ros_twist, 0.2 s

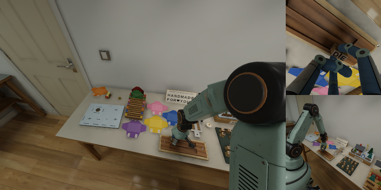R 381 72 53, -1 -2 -100, -6 100 -2, 30, tips 0 29 103, 17 11 147, -18 10 147. Base. Head 11 44. Camera 52 226 737, 70 14 -70, 19 -98 0

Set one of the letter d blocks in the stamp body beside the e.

twist: {linear: {x: 0.000, y: 0.000, z: 0.000}, angular: {x: 0.00, y: 0.00, z: 0.00}}
gripper: {position: 0.033}
thumb: {thumb_x: 0.000, thumb_y: 0.000, thumb_z: -0.005}
index: {index_x: 0.008, index_y: 0.004, index_z: 0.000}
middle: {middle_x: -0.009, middle_y: 0.004, middle_z: 0.000}
cmd_vel: {linear: {x: 0.000, y: 0.000}, angular: {z: 0.00}}
head: {pan: 0.00, tilt: 0.00}
